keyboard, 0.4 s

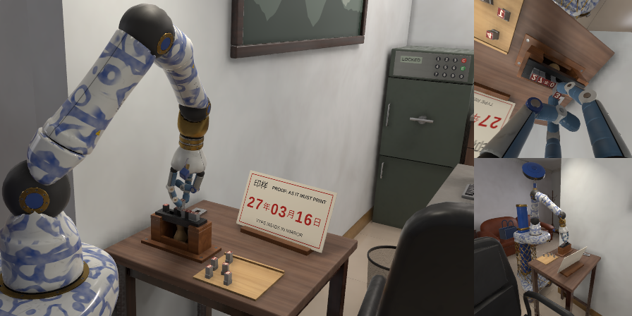R -117 471 1214, -10 99 12, -84 -15 52, 24, tips 0 29 102, 14 8 149, -13 8 150. Base. Camera 608, 1 28 96, 100 -3 0

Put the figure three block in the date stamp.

> a6 f4 i1 e1 l10 x15
